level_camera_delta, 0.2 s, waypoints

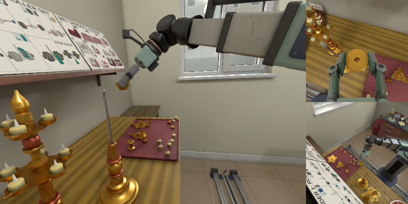R -105 44 467, -73 67 -12, -17 0 99, 48. Camera 403, -1 25 97, 100 6 0

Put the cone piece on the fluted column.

R481469444500500501490
